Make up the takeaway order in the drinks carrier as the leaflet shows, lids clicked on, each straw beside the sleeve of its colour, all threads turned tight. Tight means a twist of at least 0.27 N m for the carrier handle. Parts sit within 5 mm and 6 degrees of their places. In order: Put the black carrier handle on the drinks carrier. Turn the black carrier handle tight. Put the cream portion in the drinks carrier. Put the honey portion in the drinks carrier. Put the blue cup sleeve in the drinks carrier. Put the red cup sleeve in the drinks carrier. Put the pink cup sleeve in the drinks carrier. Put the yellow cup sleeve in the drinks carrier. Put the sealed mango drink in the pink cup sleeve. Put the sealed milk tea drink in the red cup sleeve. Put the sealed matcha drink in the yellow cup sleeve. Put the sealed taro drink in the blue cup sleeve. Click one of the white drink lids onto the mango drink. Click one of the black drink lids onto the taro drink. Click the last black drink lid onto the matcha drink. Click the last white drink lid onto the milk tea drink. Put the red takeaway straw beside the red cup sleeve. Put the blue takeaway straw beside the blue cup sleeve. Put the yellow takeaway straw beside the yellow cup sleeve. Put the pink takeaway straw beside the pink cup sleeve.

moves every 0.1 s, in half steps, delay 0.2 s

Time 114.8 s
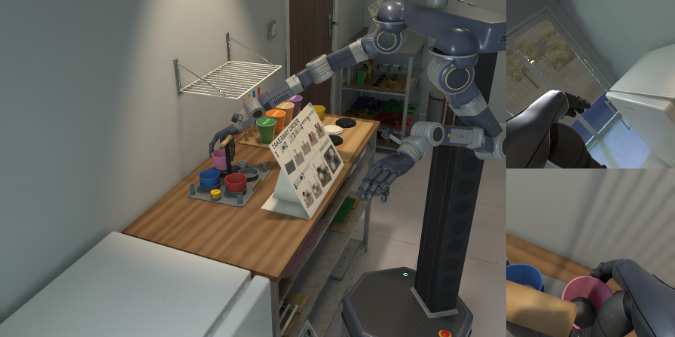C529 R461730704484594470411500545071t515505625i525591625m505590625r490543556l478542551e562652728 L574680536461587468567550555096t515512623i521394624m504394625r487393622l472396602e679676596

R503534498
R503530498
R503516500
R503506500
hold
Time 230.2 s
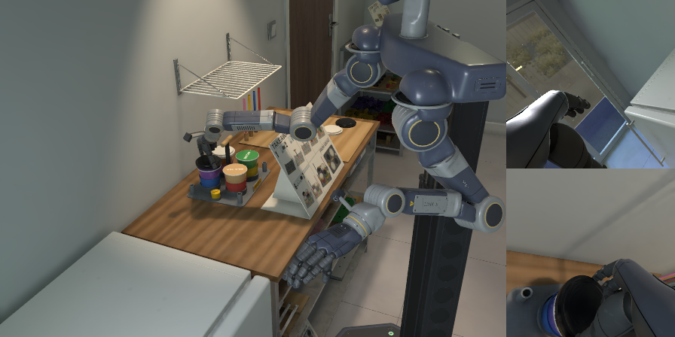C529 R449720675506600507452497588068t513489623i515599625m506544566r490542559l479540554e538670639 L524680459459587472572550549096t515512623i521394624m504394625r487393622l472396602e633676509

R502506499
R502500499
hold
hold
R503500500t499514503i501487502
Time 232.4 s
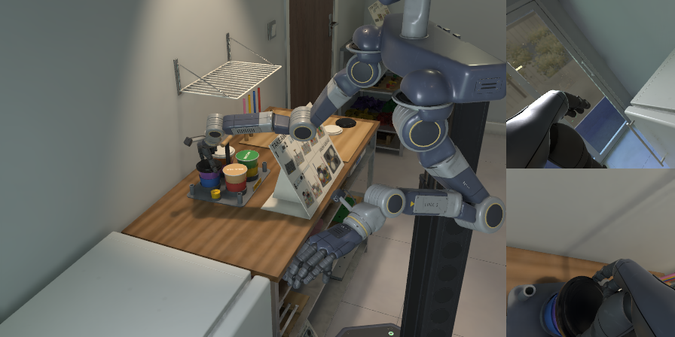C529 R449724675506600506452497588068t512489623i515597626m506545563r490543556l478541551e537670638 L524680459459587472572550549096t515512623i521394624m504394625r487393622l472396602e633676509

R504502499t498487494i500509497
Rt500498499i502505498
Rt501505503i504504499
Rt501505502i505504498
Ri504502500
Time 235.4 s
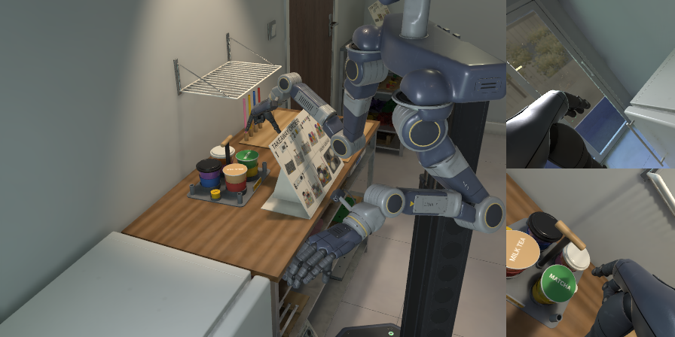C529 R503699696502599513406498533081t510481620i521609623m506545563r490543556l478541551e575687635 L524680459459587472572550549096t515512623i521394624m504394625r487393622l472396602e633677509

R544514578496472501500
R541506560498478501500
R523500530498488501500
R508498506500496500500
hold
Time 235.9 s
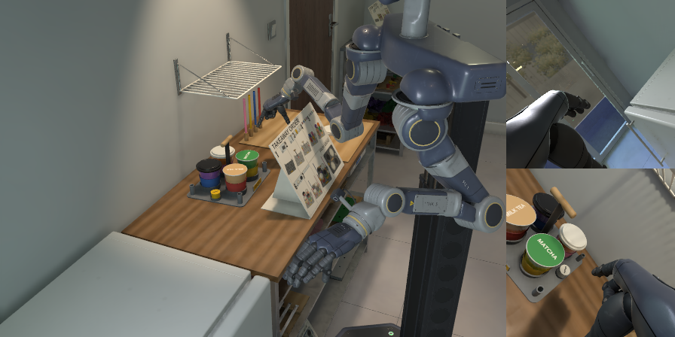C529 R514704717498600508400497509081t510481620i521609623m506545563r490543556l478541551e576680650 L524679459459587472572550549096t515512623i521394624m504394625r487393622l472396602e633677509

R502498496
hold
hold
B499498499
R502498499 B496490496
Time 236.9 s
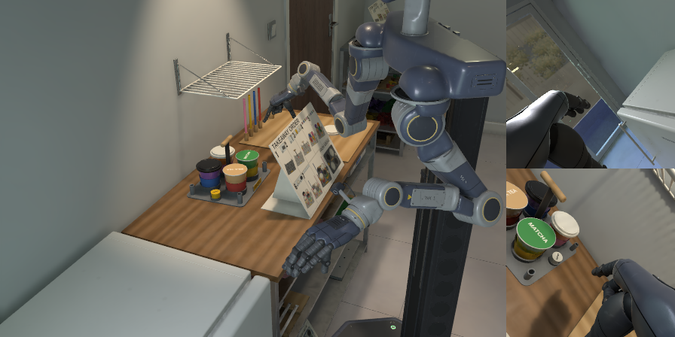C529 R522703729499600509401498511081t510481620i521609623m506545563r490543556l478541551e581680660 L524680471458587473573550547096t515512623i521394624m504394625r487393622l472396602e635676516

B474445478
B473443477
B473443477
B473445478
B475448480
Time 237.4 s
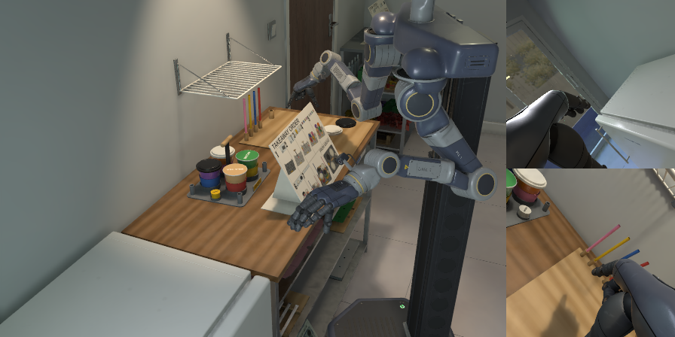C529 R550704767499600509402498519082t510481620i521609623m506545563r490543556l478541551e601679692 L530680510456587476577550540096t515512623i521394624m504394625r487393622l472396602e643676544

B478453482
B481460484
B485469487
B490478491
B495488495
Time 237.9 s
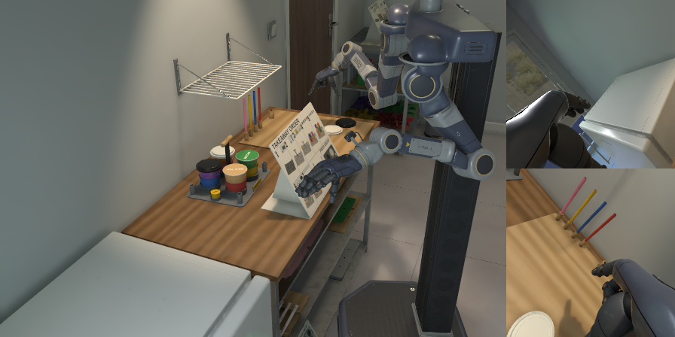C529 R576704798500600509404497526082t510481620i521609623m506545563r490543556l478541551e622680720 L538679543454586479579550535096t515512623i521394624m504394625r487393622l472396602e653677569

hold
hold
hold
hold
hold
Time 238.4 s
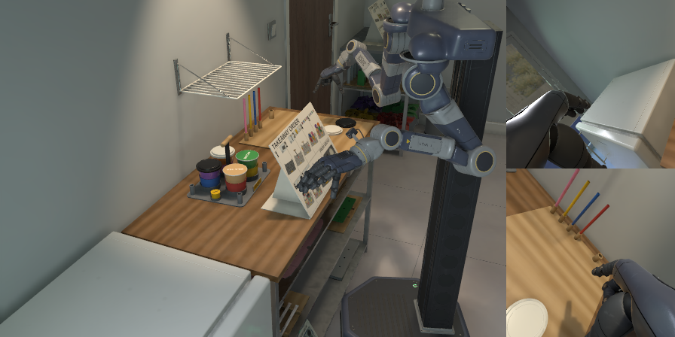C529 R580703802500600509404498527082t510481620i521609623m506545563r490543556l478541551e628680726 L539680547454587480580550534096t515512623i521394624m504394625r487393622l472396602e656677575

hold
hold
hold
hold
R516518502
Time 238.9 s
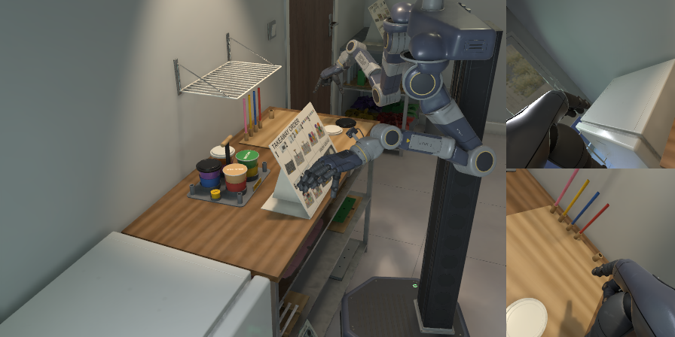C529 R580704803500600509404498527082t510481620i521610623m506545563r490543556l478541551e627679726 L539679548454587480580550534096t515512623i521394624m504394625r487393622l472396602e656677575

R533540510
R546558516497500500500
R555566520496500502500
R557570521496500502500
R555570520496502502500
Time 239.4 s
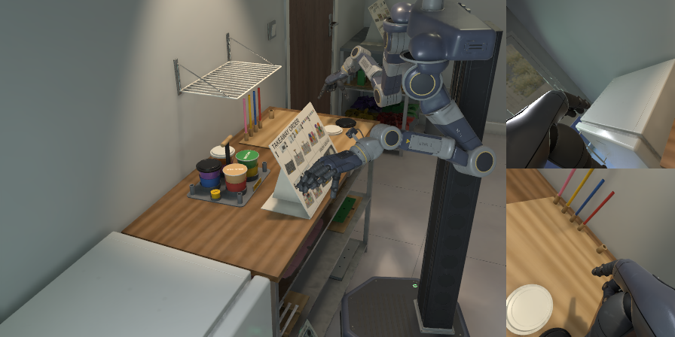C529 R587714805500600507404498527082t510481620i521610623m506545563r490543556l478541551e629680725 L539679547454587480580550534096t515512623i521394624m504394625r487393622l472396602e656677575

R556568519493502502500
R555564517493502502500
R539560512
R519552505498500499500
R506528499
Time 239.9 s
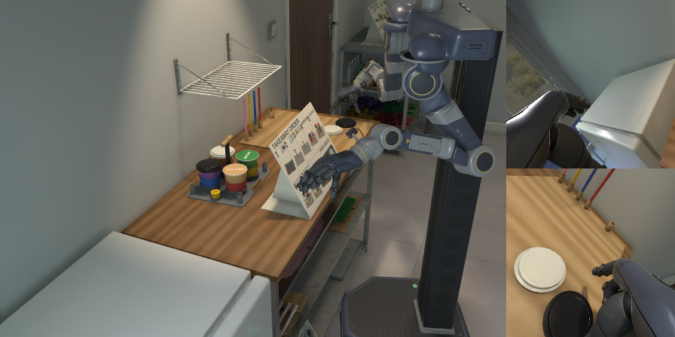C529 R602733811498600501404497529082t510481620i521610623m506545563r490543556l478541551e632677730 L539679547454587480580550534096t515512623i521394624m504394625r487393622l472396602e656677575

hold
R500498497
hold
hold
hold
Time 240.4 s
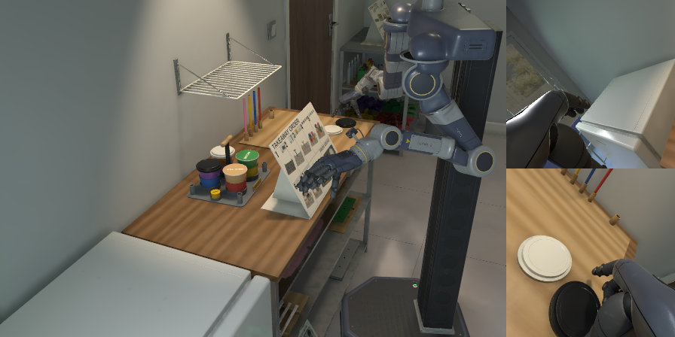C529 R604739811498600501404498529082t510481620i521610623m506545563r490543556l478541551e632675732 L539680547454587480580550534096t515512623i521394624m504394625r487393622l472396602e656677575

R499516502500500503500
R498534503
R496534502
R498524499
R501512498
hold
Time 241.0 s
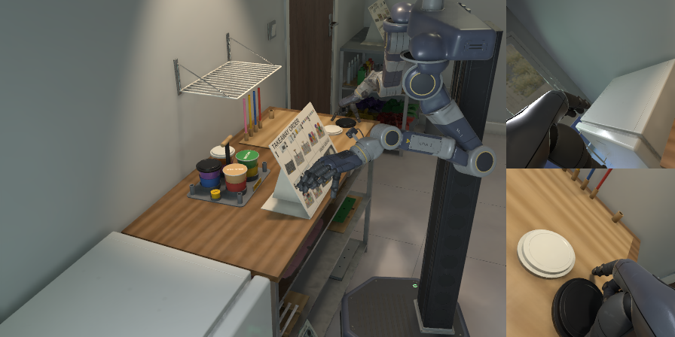C529 R603745812497600500404497528082t510481620i521610622m506545563r490543556l478541551e631673735 L539679547454587480580550534096t515512623i521394624m504394625r487393622l472396602e656677575

Rt501500500
Rt502501501
Rt505511504i494492502m500498511r500497510l501498508
Ri493491503
Ri495493502
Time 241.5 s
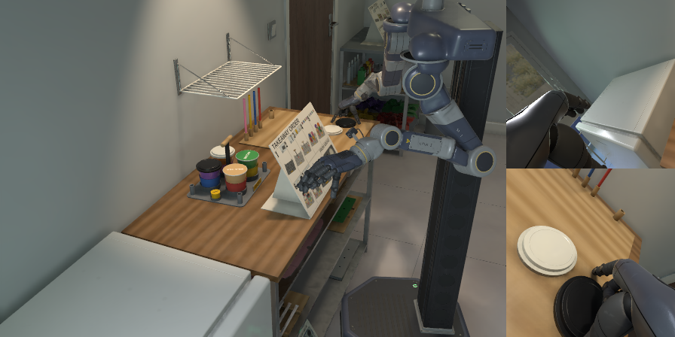C529 R603747812497600501404497529081t511481620i521610622m506545563r490543556l478541551e631673735 L539679547454587480580550534096t515512623i521394624m504394625r487393622l472396602e656677575

Rt502511502i499495500
Ri500496500l500500501
Rt501507502i500499500
Rt500510502i500494502m500500498r500500498l500500499
Rt500509502m500500497r500500497l501500497
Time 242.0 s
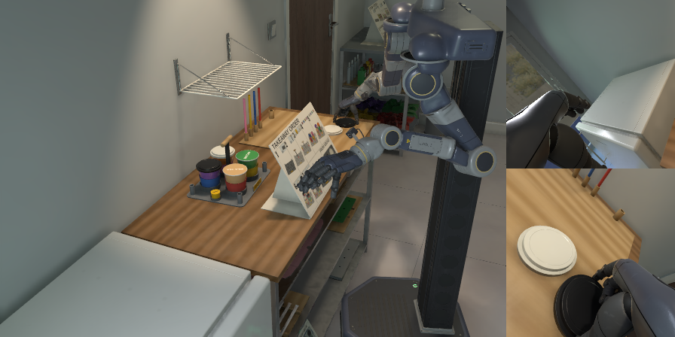C529 R603746812498600501404497529067t514490623i515601624m506543574r490540566l479539559e631673735 L539679547454587480580550534096t515512623i521394624m504394625r487393622l472396602e656676575

Rt500511502i500491502m500500497
Rm500500497r500500497l501500497
Ri500493501m500500497r500500497
Rm500500497l500501498
hold
Rm500501498r500501498l500501499
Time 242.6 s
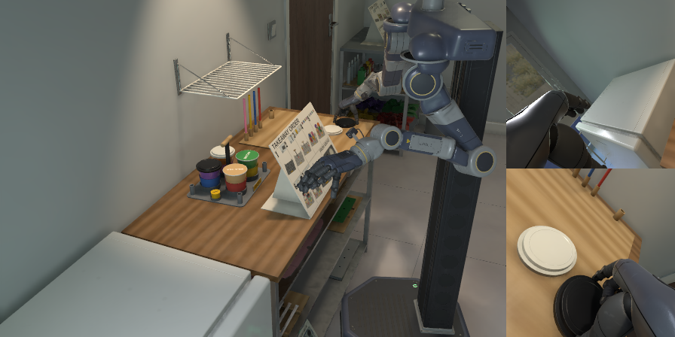C529 R603746812498600501404498529066t514490623i515600625m506543569r490540562l479539556e631673735 L539679547454587480580550534096t515512623i521394624m504394625r487393622l472396602e656677575

hold
hold
R498480496499504502500
R493456492499506502500
R478442476502508501500
R460436457502510501500
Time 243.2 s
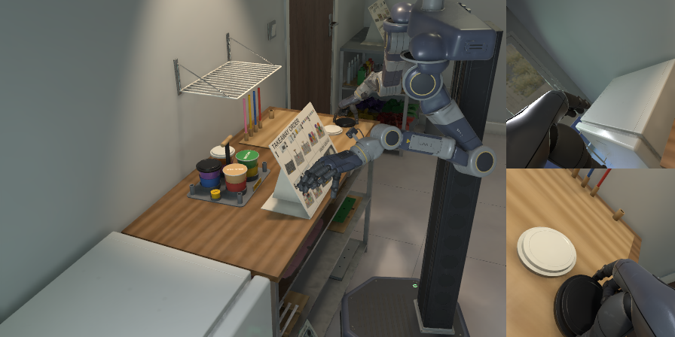C529 R603745812498600500405498530066t514491623i515600625m506544566r490541559l479541554e631674734 L539679547454587480580550534096t515512623i521394624m504394625r487393622l472396602e656677575

R444444441500510500500
R435456434500510500500
R429464432499510502500e491528437
R428464434499510502500
R431462436500514500500
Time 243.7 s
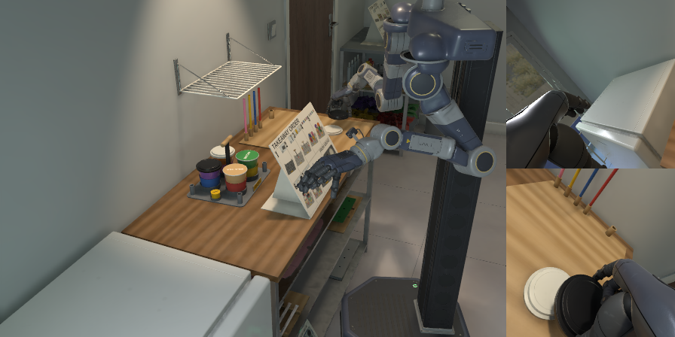C529 R591730800497600502408497538066t514492623i515601625m506544566r490541559l479541554e628684717 L539679547454587480580550534096t515512623i521394624m504394625r487393622l472396602e656677575

R431458436500516500500
R429458438499516502500
R429458438497518500500
R431458439498520499500t500508502r500501499l500500499
R431460436500518500500
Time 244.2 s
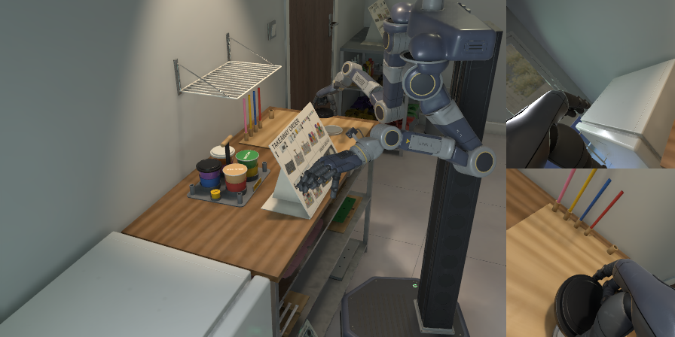C529 R571719782497600502414497550066t514492623i515601625m506544566r490541559l479541554e626689703 L539679547454587480580550534096t515512623i521394624m504394625r487393622l472396602e656677575

R430466433499516502500
R432472432499516502500
R431476429500514500500
R432480427500512500500
R434486426499512502500
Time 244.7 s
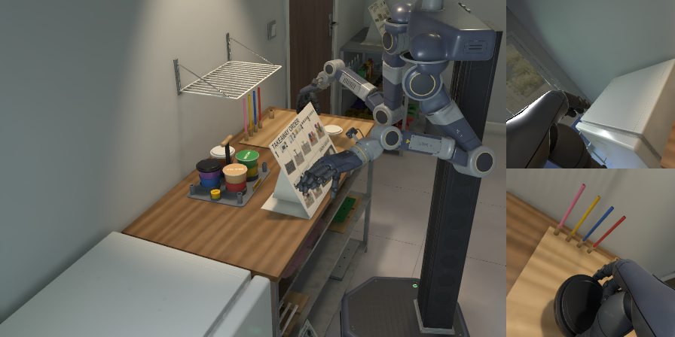C529 R551709764498600502424497564066t514491624i515601625m506544566r490542558l478541553e624689698 L539680547454587480580550534096t515512623i521394624m504394625r487393622l472396602e656677575

R433492423499512502500
R433496423500510500500
R435498424500510500500e468490528
R436502422500512500500
R436504422499514502500
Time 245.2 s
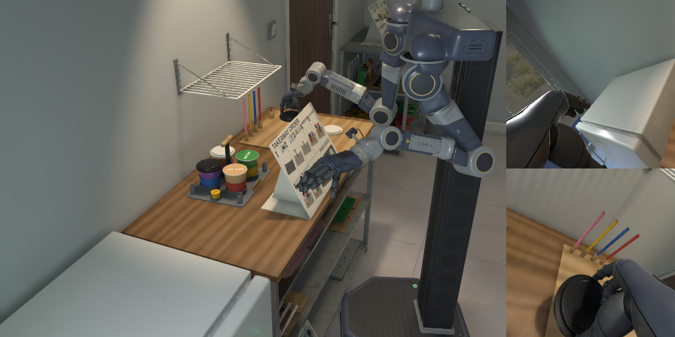C529 R532706743498600502431497572066t514491624i515601625m506544566r490542558l478541553e619689701 L539680547454587480580550534096t515512623i521394624m504394625r487393622l472396602e656677575

R435506421499516502500
R435508424500518500500
R435508424500522500500
R435508424499524502500
R434510426499528502500
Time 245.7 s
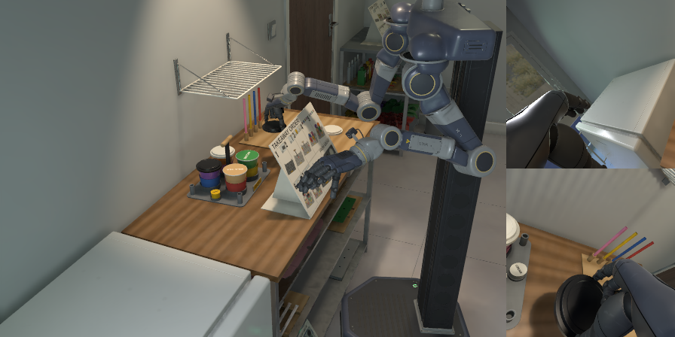C529 R513708721498600503442497582066t514491624i515601625m506544566r490542558l478541553e603684707 L539680547454587480580550534096t515512623i521394624m504394625r487393622l472396602e656676575

R432514427499530502500
R436518430499532502500
R441522436500532500500
R455528450500530500500
R472534468499526502500
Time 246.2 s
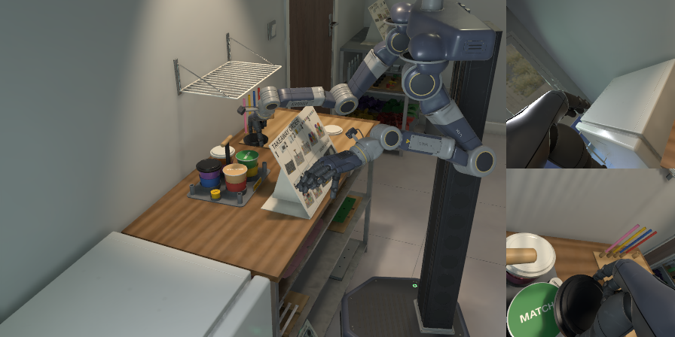C529 R494712701498600503467497594066t514491624i515601625m506544566r490542558l478541553e578672698 L539680547454587480580550534096t515512623i521394624m504394625r487393622l472396602e656676575

R488524486499516502500
R500508497
hold
hold
hold
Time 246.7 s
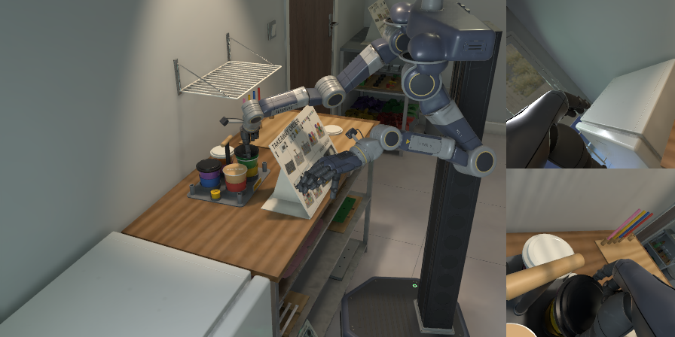C529 R486718692499600503485497599066t514491624i515601625m506544566r490542558l478541553e566661687 L539680547454587480580550534096t515512623i521394624m504394625r487393622l472396602e656676575

hold
hold
R503500502500502500500
hold
hold
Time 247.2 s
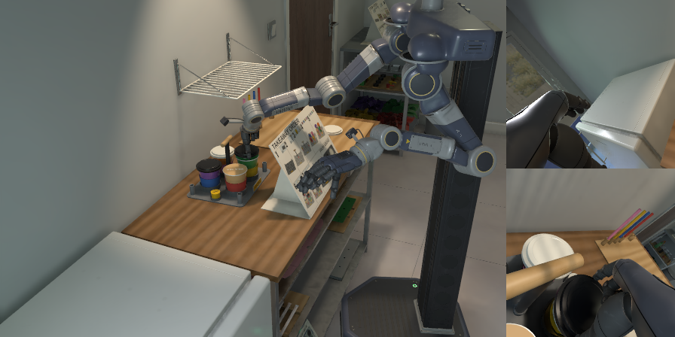C529 R486718692499600503485497599066t514491624i515601625m506544566r490542558l478541553e567661687 L539680547454587480580550534096t515512623i521394624m504394625r487393622l472396602e656676575

R503510502
R505522504
R505522504
R502514501
R503506500
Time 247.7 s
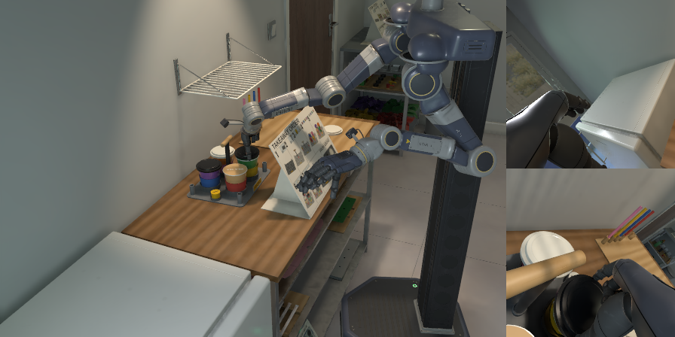C529 R487721693499600503486497599066t514491624i515601625m506544566r490542558l478541553e567661687 L539680547454587480580550534096t515512623i521394624m504394625r487393622l472396602e656676575

hold
hold
Rt500511502i500488503r500500501
R502502501t501518502i501481503
R502504501t501526502i501473503m500500499r500501499
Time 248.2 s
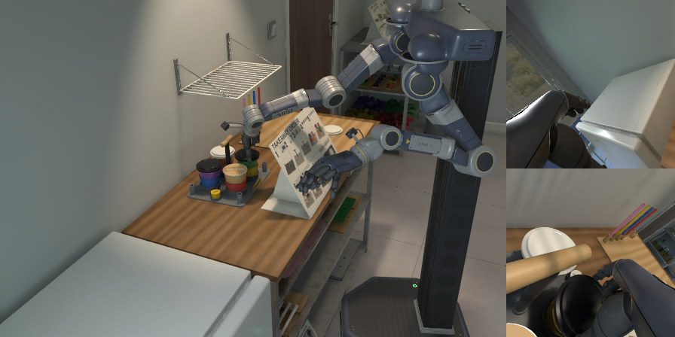C529 R487723693499600503486497599066t514491624i515601625m506544566r490542558l478541553e566661686 L539680547454587480580550534096t515512623i521394624m504394625r487393622l472396602e656676575

R503508500m500500498l500501499
R503512500m500500497r499501498l500501498
R503516502m500501498r499501498
R503520502
R504522501
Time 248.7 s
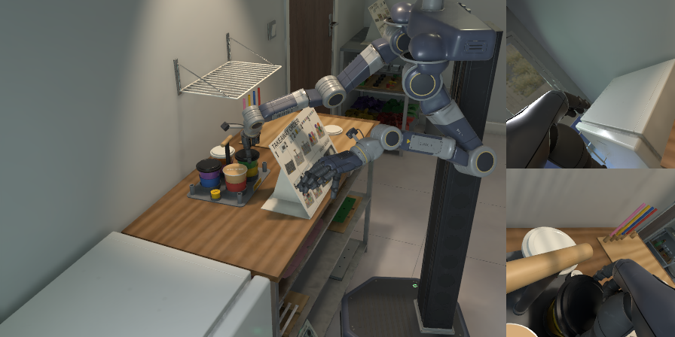C529 R486724693498600503486497599065t514492623i515600625m506544564r490543558l478541552e566660685 L539680547454587480580550534096t515512623i521394624m504394625r487393622l472396602e656676575

R506526502
R499502502500500500500
Rt502528502i501475503m500500499r500500499
R500504503
hold
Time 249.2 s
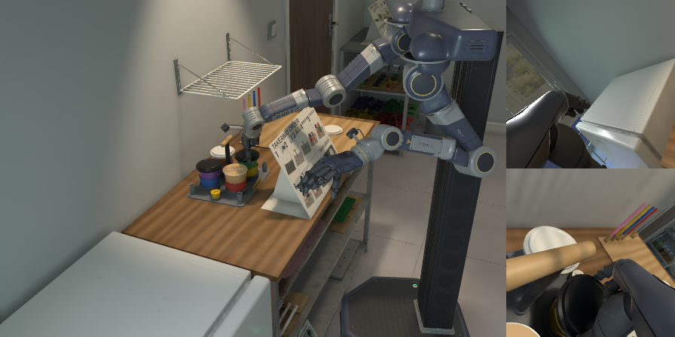C529 R486724693498600503486496599065t513492623i514601625m506545563r489543556l478542551e566659685 L539680547454587480580550534096t515512623i521394624m504394625r487393622l472396602e656676575

hold
hold
hold
Rt498500501i500503499
Rt497492498i500509497
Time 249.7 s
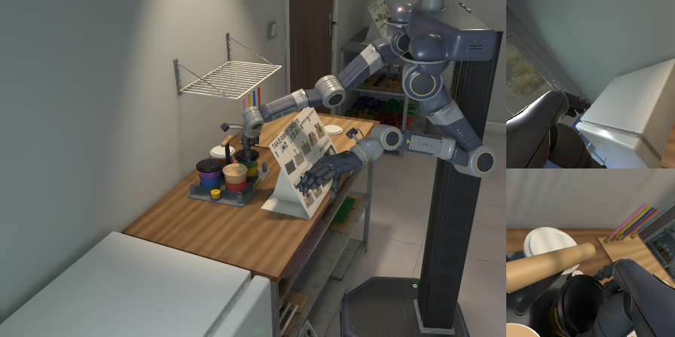C529 R486724693498600503486496599065t513493624i514601625m506545563r490543556l478542551e566660685 L539680547454587480580550534096t515512623i521394624m504394625r487393622l472396602e656676575

Rt497491497
Rt497484492i501509496
Rt498486493i502505498
Rt500495498i504503499
Rt501503502i505504499
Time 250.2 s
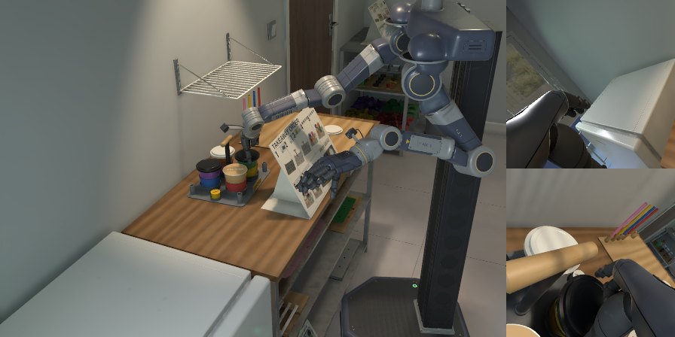C529 R486725693498600503486497599080t510482620i514610622m506545563r490543556l478542551e566660685 L538680547454587480580550534096t515512623i521394624m504394625r487393622l472396602e656676575

Rt502506503i505502499
hold
hold
R503482500i501498501
R503466500t500501501i500497502
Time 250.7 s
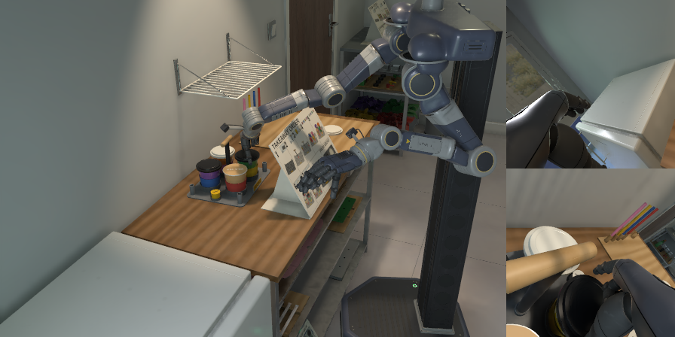C529 R486725693498600503486497599084t510479619i521612621m506545563r490543556l478542551e566660685 L539680547454587480580550534096t515512623i521394624m504394625r487393622l472396602e656676575

R504454501500496500500i500497502
R506450505500488500500i500501500
R518456519501478498500i501503499
R529464535504470498500
R537474547505466496500
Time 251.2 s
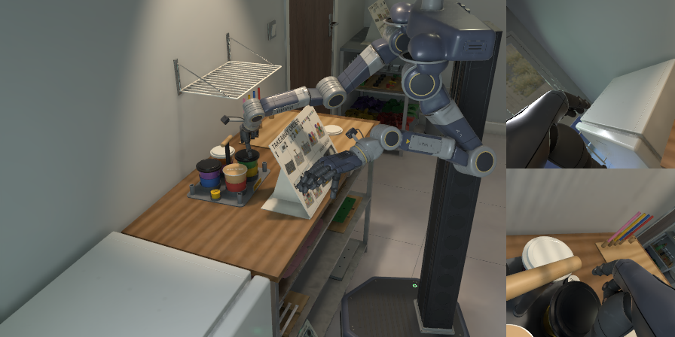C529 R486716693498600503482497598082t511481620i521610622m506545563r490543556l478542551e568662689 L539680547454587480580550534096t515512623i521394624m504394625r487393622l472396602e656676575

R543482556505466496500
R546486564506466499500
R550488569506464499500
R551490575504464498500
R551490580502466497500
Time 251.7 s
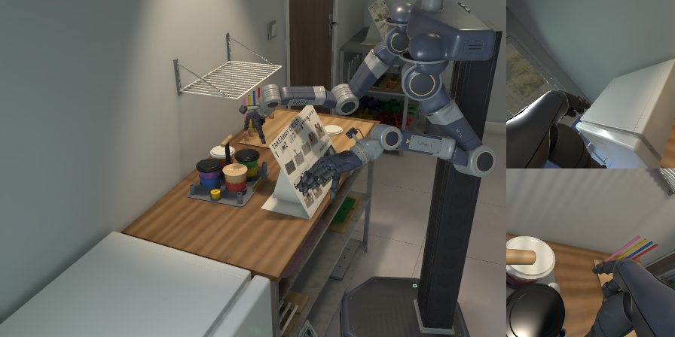C529 R496709707498600507452493587083t511481620i522613621m506545563r490543556l478542551e584676702 L539680547454587480580550534096t515512623i521394624m504394625r487393622l472396602e656676575

R552492583501466496500e570522524
R551494585500466497500
R551496588498468496500
R554500587498468496500
R556504584498468496500
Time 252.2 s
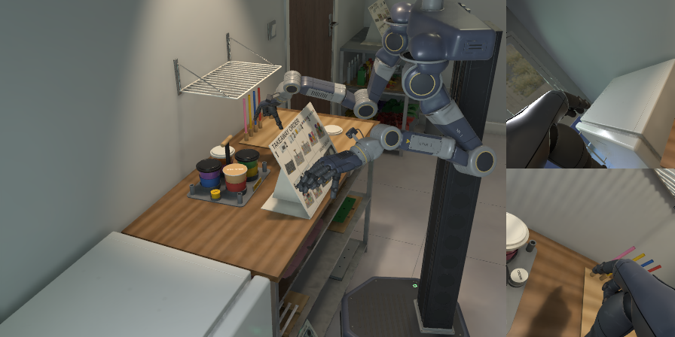C529 R510706729498600508426493566083t511481620i522613621m506545563r490543556l478542551e605684709 L539680547454587480580550534096t515512623i521394624m504394625r487393622l472396602e656676575

R561508581499468494500
R565514576501468496500
R570520572500470497500
R574522568501470498500
R576526562501470498500
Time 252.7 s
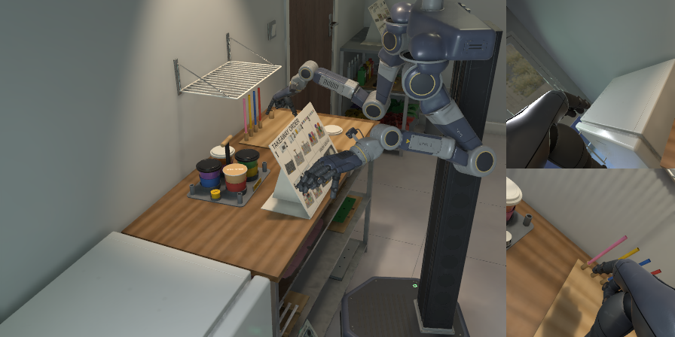C529 R526708752500600506409498541083t511481620i522613621m506545563r490543556l478542551e616686711 L539680547454587480580550534096t515512623i521394624m504394625r487393622l472396602e656676575

R577530557500470500500e527498511
R579530554500470500500
R584530552503470500500
R583532549502468501500
R584532548500468500500
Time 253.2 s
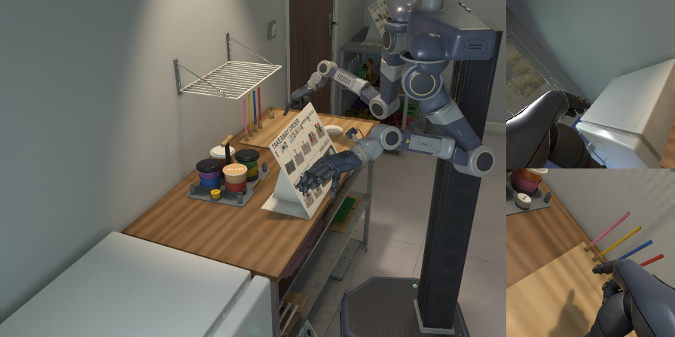C529 R547716770499600506401498514083t511481620i522613621m506545563r490543556l478542551e624686712 L539680547454587480580550534096t515512623i521394624m504394625r487393622l472396602e656676575

R584532548501466498500
R584534545503466500500
R581538543502466501500
R575542538502464501500
R564544532503466500500
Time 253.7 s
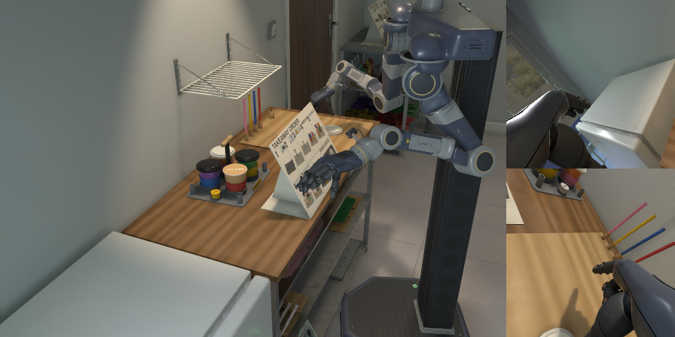C529 R570726784496600507402498482083t511481620i522613621m506545563r490543556l478542551e628683720 L539680547454587480580550534096t515512623i521394624m504394625r487393622l472396602e656676575

R543546523501470498500
R525544514501476498500
R510526503502486501500
hold
hold
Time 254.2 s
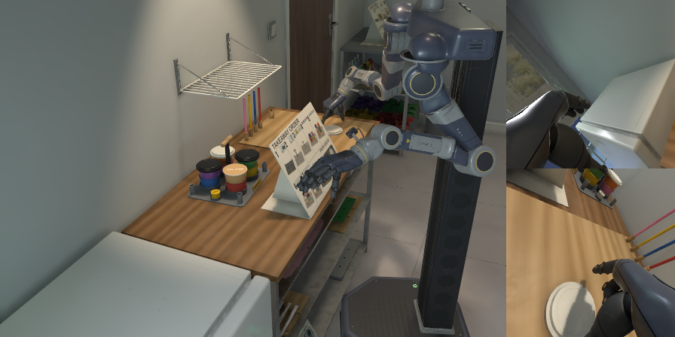C529 R584738792494600506411497454083t511481620i522613621m506545563r490543556l478542551e629674733 L539679547454587480580550534096t515512623i521394624m504394625r487393622l472396602e656676575

R502498497
R501502498
R500516497501500498500
R496530495
R498530496
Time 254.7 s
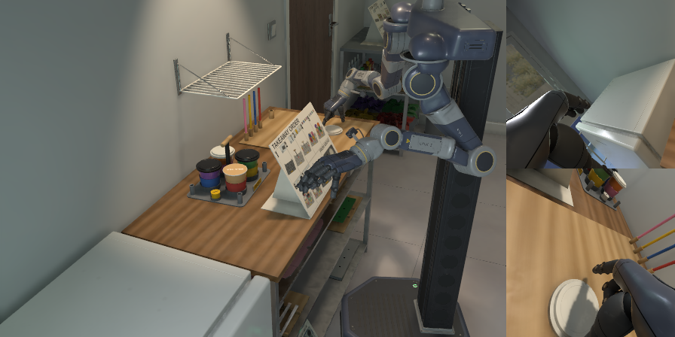C529 R584740792493600506412497452083t511481620i522613621m506545563r490543556l478542551e629674734 L539679547454587480580550534096t515512623i521394624m504394625r487393622l472396602e656676575

R498522499
R500510500501500498500
R501502498
hold
hold
